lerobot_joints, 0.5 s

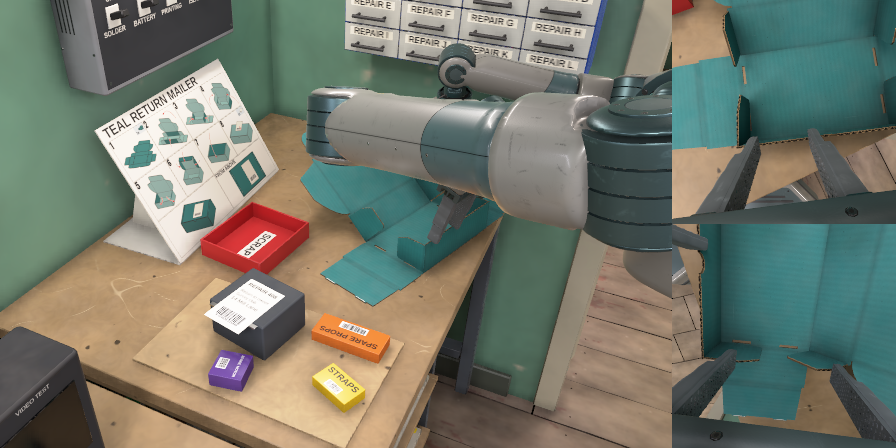R joints 51 29 -52 84 50 -103 -55, 662 -259 89, 1 -9 -100, 100 7 1, 117. L joints 75 0 -105 94 59 -81 107, 539 -111 81, 26 3 -96, 12 -99 0, 60. Torso joints 841. Base. Camera -111 738 794, 63 -54 -56, -65 -76 2
{"right_j1.pos": 50.8, "right_j2.pos": 29.5, "right_j3.pos": -51.6, "right_j4.pos": 83.9, "right_j5.pos": 49.8, "right_j6.pos": -102.8, "right_j7.pos": -55.2, "right_grip.pos": 91, "left_j1.pos": 75.1, "left_j2.pos": 0.0, "left_j3.pos": -104.9, "left_j4.pos": 93.9, "left_j5.pos": 58.6, "left_j6.pos": -80.9, "left_j7.pos": 107.4, "left_grip.pos": 47, "t1.pos": 840.8, "forward.pos": 0.0, "left.pos": 0.0, "turn_left.pos": 0.0}

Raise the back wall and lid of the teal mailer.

{"right_j1.pos": 47.8, "right_j2.pos": 31.9, "right_j3.pos": -51.5, "right_j4.pos": 87.0, "right_j5.pos": 51.3, "right_j6.pos": -101.5, "right_j7.pos": -57.1, "right_grip.pos": 56, "left_j1.pos": 74.4, "left_j2.pos": -0.2, "left_j3.pos": -105.3, "left_j4.pos": 92.3, "left_j5.pos": 58.5, "left_j6.pos": -80.1, "left_j7.pos": 106.8, "left_grip.pos": 47, "t1.pos": 840.0, "forward.pos": -0.1, "left.pos": 0.0, "turn_left.pos": 0.0}
